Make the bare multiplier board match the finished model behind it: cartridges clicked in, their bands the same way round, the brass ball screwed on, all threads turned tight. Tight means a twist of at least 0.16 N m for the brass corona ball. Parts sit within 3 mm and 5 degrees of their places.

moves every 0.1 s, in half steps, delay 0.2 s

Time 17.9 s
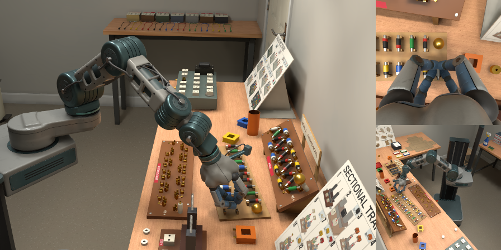C526 R539689510546589505445533423007t500491653i508500651m500517656r483500656e460593542

hold
R499484502499496502500
R495466509495490503500
R482448539491476508500
R467440574487458513500
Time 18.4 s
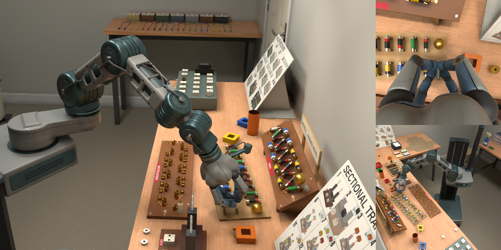C526 R539687511545589505446532423007t500491653i508500651m500517656r483500656e459592542

R455446605482438519500
R448462624480424522500
R444476632484414523500
R444486629489408524500
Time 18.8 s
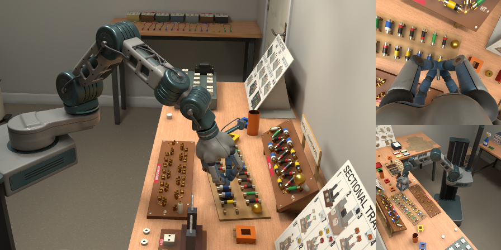C526 R532676524535593508468520407007t500491653i508500651m500517656r483500656e455583553

R447492622494406523500
R450496621500406523500
R449500620505406519500e507506546
R449504620511406519500
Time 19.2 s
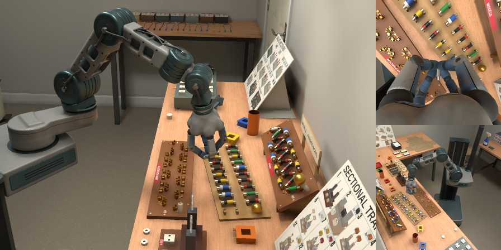C526 R520672552512598515530510405007t500491653i508500651m500517656r483500656e452578567

R447510622516406518500
R447514622523408516500
R445524627527412514500
R444534629531416512500
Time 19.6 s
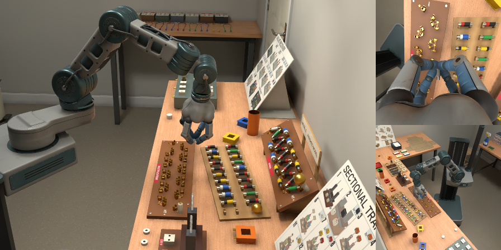C526 R509673577487597520581522446007t500491653i508500651m500517656r483500656e454579576

R449554613531430509500
R462566587528448507500
R476558553519468505500
R490544523510484503500
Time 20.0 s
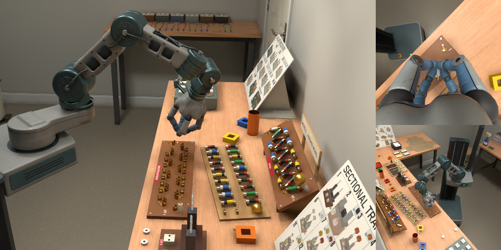C526 R497680604465590525594535507007t500491653i508500651m500517656r483500656e461585584

R496528505504494501500
R500514500
hold
R500502500
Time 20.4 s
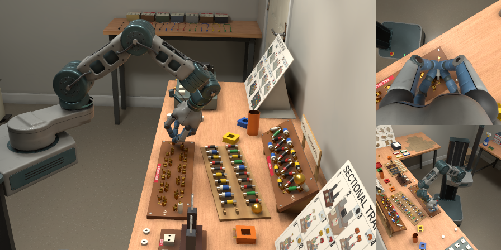C526 R494690611458587527590536525007t500491653i508500651m500517656r483500656e466591586

hold
hold
R503502500500498500500
R506506499
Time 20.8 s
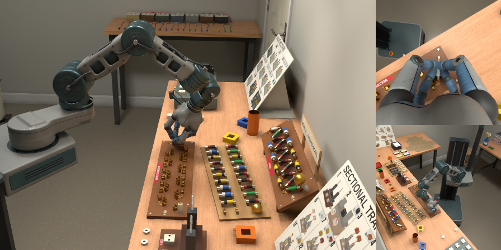C526 R494691611458587527590535525007t500491653i508500651m500517656r483500656e466592586

R504508501
R502506501
R500506500
R500508500
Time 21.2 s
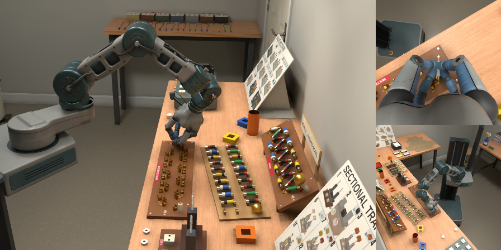C526 R494692611458587527590535526007t500491653i508500651m500517656r483500656e467593586

R500510500
R500510500m500468478
Rr532500478
R500508500500500500500
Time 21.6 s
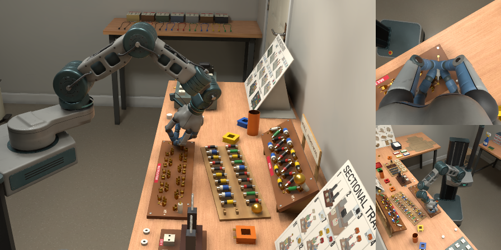C526 R494693611458587527590535526007t500491653i508500651m500517656r483500656e467594586

hold
hold
R500502500t500507496i489500493m500483491r517500491
R500498500t500500499i500500499m500501500r501500500
